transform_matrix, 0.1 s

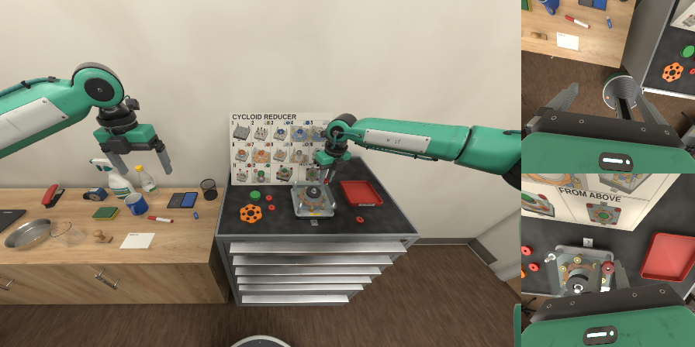R 625 -250 91, 0 1 -100, 30 -95 -1, 23. L 510 306 237, 0 0 -100, 0 -100 0, 110. Base. Camera 141 0 531, 76 -1 -65, -1 -100 0
right matrix: 0.954 0.299 -0.004 0.625 0.299 -0.954 0.007 -0.250 -0.002 -0.008 -1.000 0.091; gripper: 0.023
left matrix: 1.000 0.000 -0.002 0.510 0.000 -1.000 -0.001 0.306 -0.002 0.001 -1.000 0.237; gripper: 0.110
base: 0.000 0.000 0.000

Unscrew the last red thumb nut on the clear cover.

right matrix: 0.928 0.373 0.002 0.625 0.373 -0.928 0.015 -0.250 0.008 -0.013 -1.000 0.091; gripper: 0.036
left matrix: 1.000 0.000 -0.001 0.510 0.000 -1.000 0.000 0.305 -0.001 0.000 -1.000 0.237
